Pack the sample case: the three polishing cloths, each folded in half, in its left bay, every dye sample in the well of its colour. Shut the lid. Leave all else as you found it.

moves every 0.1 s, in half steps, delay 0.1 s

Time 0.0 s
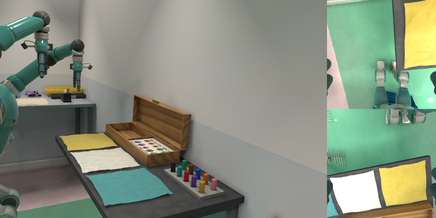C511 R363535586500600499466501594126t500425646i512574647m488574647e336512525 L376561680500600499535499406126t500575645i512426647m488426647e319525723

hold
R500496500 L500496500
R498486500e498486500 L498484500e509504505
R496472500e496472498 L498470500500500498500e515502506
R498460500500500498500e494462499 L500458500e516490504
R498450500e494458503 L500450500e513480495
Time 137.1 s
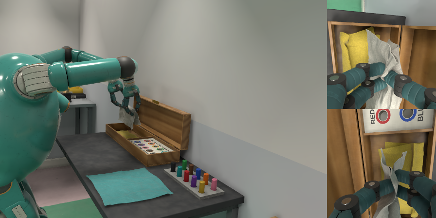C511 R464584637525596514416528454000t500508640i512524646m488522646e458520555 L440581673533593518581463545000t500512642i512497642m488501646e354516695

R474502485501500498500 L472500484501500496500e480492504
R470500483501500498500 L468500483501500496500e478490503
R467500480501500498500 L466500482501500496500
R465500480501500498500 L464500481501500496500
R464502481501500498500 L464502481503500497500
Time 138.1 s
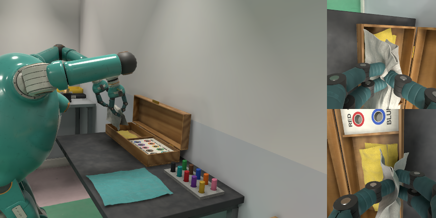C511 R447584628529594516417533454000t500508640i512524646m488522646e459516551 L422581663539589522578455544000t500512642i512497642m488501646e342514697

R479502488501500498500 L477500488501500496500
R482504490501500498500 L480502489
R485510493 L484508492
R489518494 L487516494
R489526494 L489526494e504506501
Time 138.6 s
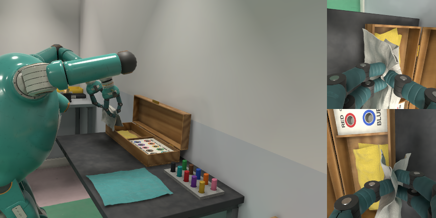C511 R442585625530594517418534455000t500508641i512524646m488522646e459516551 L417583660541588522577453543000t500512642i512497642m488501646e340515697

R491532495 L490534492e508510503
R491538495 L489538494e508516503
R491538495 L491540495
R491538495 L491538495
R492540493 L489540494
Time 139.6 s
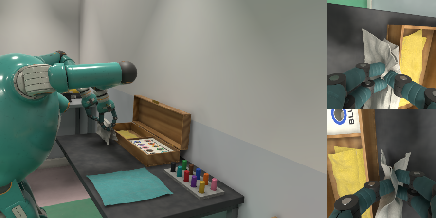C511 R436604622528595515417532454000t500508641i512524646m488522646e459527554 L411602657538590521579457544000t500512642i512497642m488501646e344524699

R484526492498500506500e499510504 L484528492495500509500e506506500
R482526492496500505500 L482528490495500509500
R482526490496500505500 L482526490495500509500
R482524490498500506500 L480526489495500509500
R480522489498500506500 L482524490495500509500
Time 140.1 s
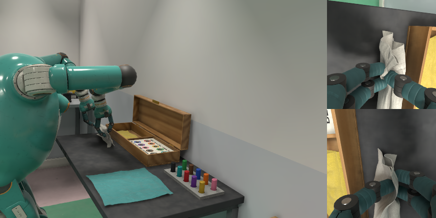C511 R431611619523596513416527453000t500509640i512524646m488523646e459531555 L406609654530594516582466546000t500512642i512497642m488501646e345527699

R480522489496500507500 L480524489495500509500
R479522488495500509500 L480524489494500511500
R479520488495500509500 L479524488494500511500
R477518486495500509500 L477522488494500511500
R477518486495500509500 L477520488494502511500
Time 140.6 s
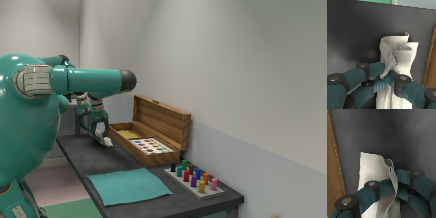C511 R426617616517598509414519453000t500508640i512524646m488522646e459536555 L400616651522597512585476547000t500512642i512497642m488501646e346530699

R475516485495500509500 L475518487494500513500
R475514487495500509500 L475518485494500513500e506502500
R475512487495500509500 L475514485494500511500e507500498
R475510485495500509500 L475510485494500511500
R474508485495500509500 L471508486494500513500
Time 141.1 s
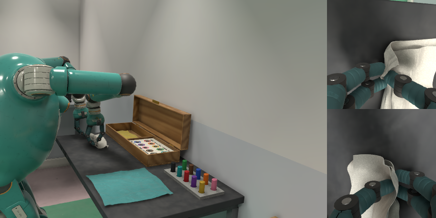C511 R419621612509600504413510452000t500509640i512524646m488523646e459539555 L393621647511599506587487548000t500512642i512497642m488501646e348531699

R473506487495500509500 L471506486494500513500
R477504488495500509500 L475504487494500511500
R480504489497500508500 L479502488495500509500
R486502491498500506500 L484502490496500507500
R491502495 L489500494
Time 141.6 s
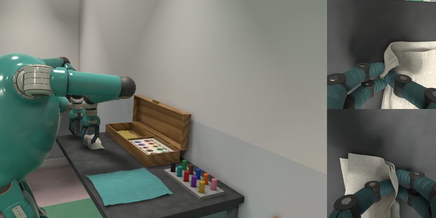C511 R412622609501600501412501452000t500508640i512524646m488523646e459542555 L386622643502600501587498549000t500512642i512497642m488501646e347532699

R495500496 L496500499499500502500
hold
R500500500
hold
Rt500511494m500483494 L500500500t500483492i500507497m500517490
R498500499t500503497i500487496m500487495 Lt500489495i500501499m500508494
R497498497t500485503i500494499m500494499 L502498501t500502501i500489503m500490500
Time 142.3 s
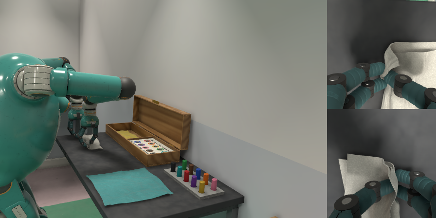C511 R411622608501600500412501452000t500509641i512524646m488523646e459542555 L385622643500600500587500549000t500512643i512497642m488501646e347532699

R495498496t500472505i500498500m500499500 Lt500511503i500481504m500479501
R495498496t500472506i500501501m500503501 L502498501t500514503i500482503m500479501
R494498498t500478502m500504501 L502498501i500488502m500483501
R494498498t500491499 L503498503t500505501i500495501
R494498498t500497499 Lm500497500
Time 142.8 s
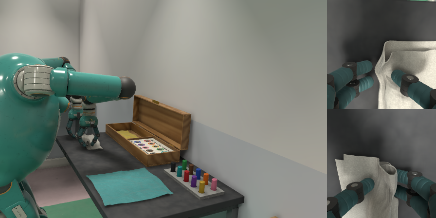C511 R410622607501600501412501452029t500477646i512523647m488522646e459542555 L386621643500600500587500549028t500524645i512478646m488479646e347532699

R497498497 L502498501
R499494497 L502494501
R498488499 L502488501
R498478499 L500478500
R500470500 L501470503
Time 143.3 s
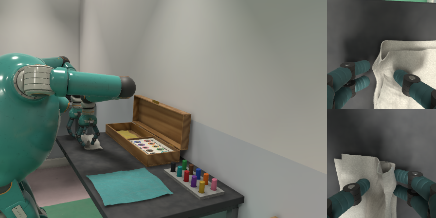C511 R409620607500600501412501452030t500476645i512523647m488523646e459540555 L386619643500600500587500549031t500525646i512477647m488477646e346530699

R502462501e503470499 L505462504
R502458501 L508458503
R506458502 L511456506
R509460505 L514458509e493468496
R514460509 L518460515
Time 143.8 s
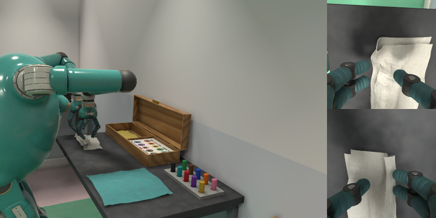C511 R410609607500600501412501452030t500476645i512523647m488523646e460533554 L388609645500600500587500549031t500525646i512477647m488477646e344522698

R521460512 L522464516
R523466512 L522470516
R521474512 L522474516
R516480510 L517480512
R511488506 L510488508
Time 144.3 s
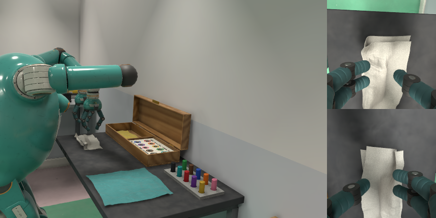C511 R415600610500600500412501452030t500476645i512523647m488523646e460528552 L394600649500600499587500549031t500525646i512477647m488477646e342518698

R505494504 L507494504
hold
L500500500
hold
R500500500 L500500500
R508500503 L507500504
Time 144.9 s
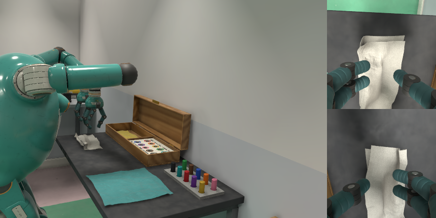C511 R416599611501600500412501452030t500476645i512523647m488523646e460527552 L395599649500600499587500549031t500525646i512477647m488477646e342518698

R516500508 L514500509
R527500513 L525500515503500499500
R537500521501500498500 L537500521
R548500527 L548502527
R555500529503500499500 L555502531501500498500
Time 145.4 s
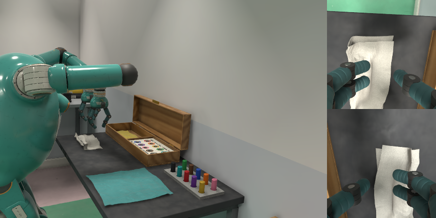C511 R424599615501600500412501452030t500476645i512523647m488523646e461528551 L403599654501600501587499549031t500525646i512477647m488477646e346519697

R559500533503500497500 L559500533501500496500e525500496
R559500533 L559500533501500496500e527500494
R557500532 L558500534e527502494
R559498533501500496500 L558500534503500497500
R559500531 L558500534
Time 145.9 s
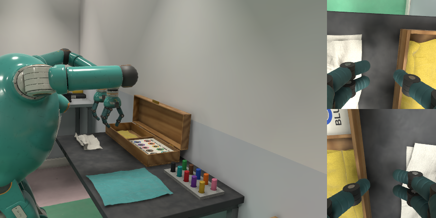C511 R440599624503600502412504452030t500476645i512523647m488523646e460529552 L419599663503600502587496549031t500525646i512477647m488477646e354520696

R559502531503500497500 L556500534501500496500
R559500533 L559500533501500496500
R557500532501500496500 L557500532
R550500527501500496500 L549502529501500496500
R543500523 L540500524
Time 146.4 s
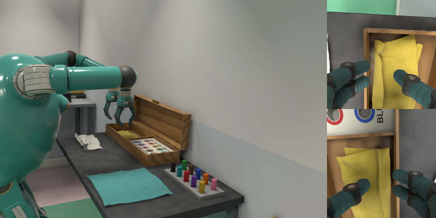C511 R456599632505600503412506452030t500476645i512523647m488523646e458531557 L434599672505600503587494549031t500525646i512477647m488477646e362523693

R530498517 L530500517
R520500511 L520498511
L509500505
R504500501501500498500
L500500500
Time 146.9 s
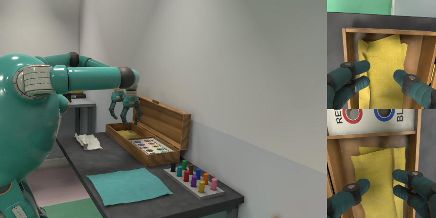C511 R461599635506600503413507452030t500476645i512523647m488523646e457532559 L438599675506600503587493549031t500525646i512477647m488477646e365524692

hold
R498500499t500496500i500504500m500504500 Lt500504500i500496500m500496500
R493500496 L495500496t500505500i500494500m500494500
R486500491 L485500493
R477500486m500502500 L475500487
R467502480499500502500 L467500480499500502500
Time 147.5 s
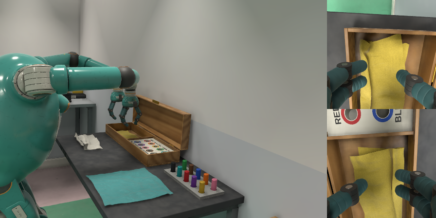C511 R459599633507600503413507452037t500472646i512526647m488526647e458531557 L436599674506600503587493549040t500529646i512472647m488472647e362523693

R456502474 L456502474e477486507
R451502471499500504500 L448502472499500502500
R447502469 L447502469499500502500
R447504469 L447506469499500504500
R449506470497500503500e503490491 L446504471
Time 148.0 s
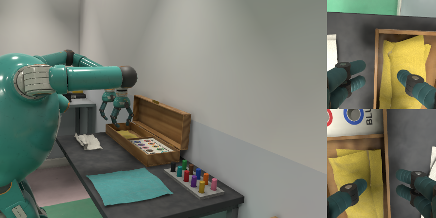C511 R446599626505600503413506452038t500472646i512527647m488527647e461530552 L424599667505600503587494549041t500530646i512471647m488471647e355521695

R449506470e503492492 L446504471499500504500
R447504469 L447506469
R445508469499500504500 L445510469497500503500
R447508469 L445508469
R445510469 L445510469
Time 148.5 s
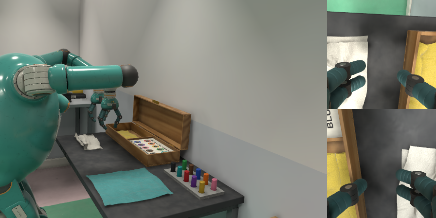C511 R432601618502600502412503452038t500472646i512527647m488527647e461529550 L409601658503600501587497549041t500530646i512471647m488471647e348520697

R446512467497500501500 L445514469499500502500
R447514469 L446516471499500504500
R451516471497500503500 L448518472e486500504
R452520473 L450520473
R456524474 L456524474499500502500
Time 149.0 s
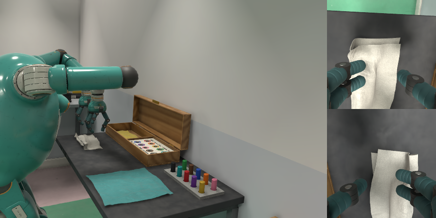C511 R418605610501600500412501452038t500472646i512527647m488527647e461532551 L395605650501600501587498549041t500530646i512471647m488471647e343521698

R459526478 L459528478
R468530483499500502500 L466532482497500501500
R475532487 L475532485
R484528490 L484526490
R492520493 L489518494e507504498
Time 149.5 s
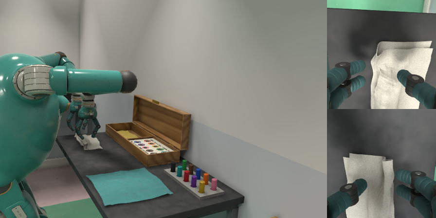C511 R408613605500600500412500452038t500472646i512527647m488527647e460537554 L385613645500600500587500549041t500530646i512471647m488471647e343526699

hold
R498502499 L498502499
hold
hold
R502506501 L502504501
